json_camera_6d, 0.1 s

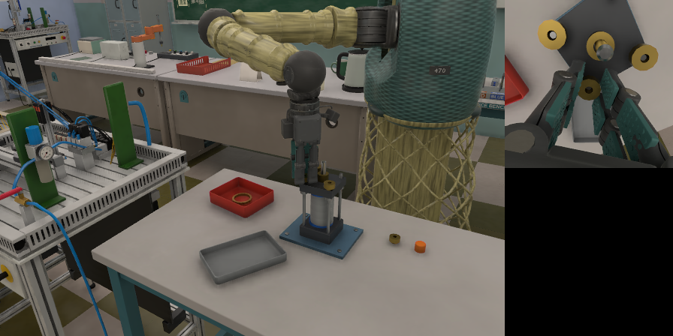R 119 11 966, 5 90 43, 13 42 -90, 21. Base. Camera 607, -5 -90 -43
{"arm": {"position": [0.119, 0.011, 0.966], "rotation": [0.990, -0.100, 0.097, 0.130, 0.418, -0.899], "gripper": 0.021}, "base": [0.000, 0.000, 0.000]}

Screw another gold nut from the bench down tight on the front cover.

{"arm": {"position": [0.119, 0.012, 0.966], "rotation": [0.965, 0.067, -0.255, -0.259, 0.425, -0.867], "gripper": 0.010}, "base": [0.000, 0.000, 0.000]}
